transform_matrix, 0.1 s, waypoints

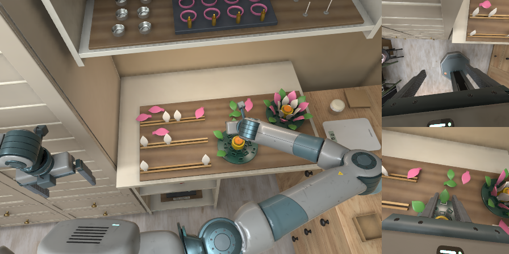R 545 -484 75, 58 -9 -81, -17 -99 -1, 43. L 343 139 322, 0 0 -100, 0 -100 0, 128. Base. Camera -17 -174 1120, 50 -10 -86, -26 -97 -4
right matrix: 0.797 -0.167 0.580 0.545 -0.139 -0.986 -0.093 -0.484 0.588 -0.007 -0.809 0.075; gripper: 0.043
left matrix: 1.000 0.001 -0.002 0.343 0.001 -1.000 0.001 0.139 -0.002 -0.001 -1.000 0.322; gripper: 0.128
base: 0.000 0.000 0.000

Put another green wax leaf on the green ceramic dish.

right matrix: 0.802 -0.171 0.572 0.581 -0.139 -0.985 -0.099 -0.498 0.581 0.001 -0.814 0.101
left matrix: 1.000 0.001 -0.001 0.343 0.001 -1.000 0.000 0.139 -0.001 0.000 -1.000 0.322
base: -0.001 0.000 0.000
